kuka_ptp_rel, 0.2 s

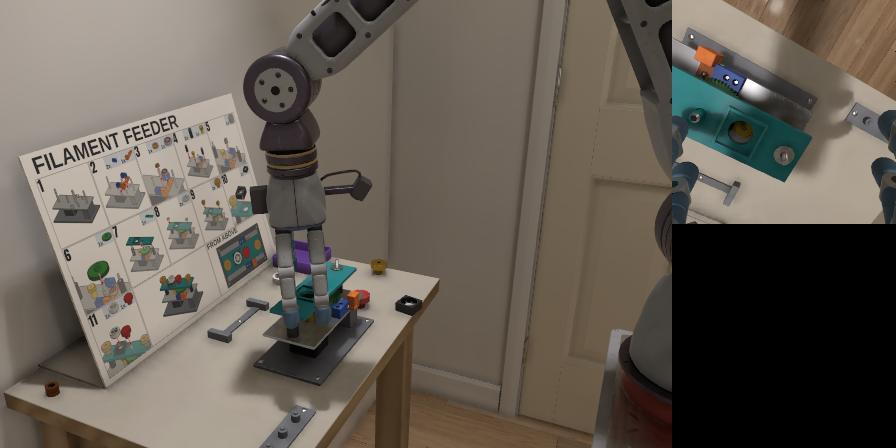R joints -16 21 112 -1 52 -103, 746 131 121, -7 -3 -100, -50 87 1, 126, tips 18 -73 147, 18 72 147, -18 73 147, -18 -73 147. Torso joints 383. Base. Camera 396 762 495, 41 -83 -37, -90 -44 -1

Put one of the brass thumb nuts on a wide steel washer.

PTP_REL {A1 0.52, A2 -0.18, A3 -0.03, A4 -0.16, A5 0.44, A6 -1.17}
SET_thumb({thumb_x 0.0, thumb_y 3.4, thumb_z 0.1})
SET_index({index_x 0.0, index_y -1.9, index_z 0.2})
SET_middle({middle_x 0.0, middle_y -1.8, middle_z 0.1})
SET_ring({ring_x 0.0, ring_y 1.9, ring_z 0.1})
